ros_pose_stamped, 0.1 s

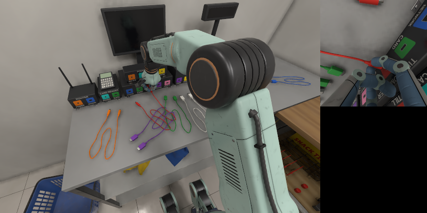R 623 37 42, 25 -1 -97, 97 -2 25, 16, tips 0 28 102, 10 -2 143, -10 -2 143. Base. Head -21 47. Camera 90 182 490, 64 -24 -73, -35 -94 0
pose: {position: {x: 0.6228, y: 0.0366, z: 0.0415}, orientation: {x: 0.710, y: 0.693, z: 0.087, w: 0.090}}
gripper: {position: 0.0162}
thumb: {thumb_x: 0.0000, thumb_y: 0.0284, thumb_z: 0.1024}
index: {index_x: 0.0098, index_y: -0.0022, index_z: 0.1432}
middle: {middle_x: -0.0098, middle_y: -0.0016, middle_z: 0.1432}
base: {forward: 0.0000, left: 0.0000, turn_left: 0.000}
head: {pan: -0.360, tilt: 0.820}

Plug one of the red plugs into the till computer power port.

pose: {position: {x: 0.6279, y: 0.0367, z: 0.0416}, orientation: {x: 0.710, y: 0.693, z: 0.087, w: 0.091}}
gripper: {position: 0.0216}
thumb: {thumb_x: 0.0000, thumb_y: 0.0284, thumb_z: 0.1019}
index: {index_x: -0.0132, index_y: -0.0042, index_z: 0.1292}
middle: {middle_x: 0.0132, middle_y: -0.0045, middle_z: 0.1292}
base: {forward: 0.0001, left: 0.0000, turn_left: 0.000}
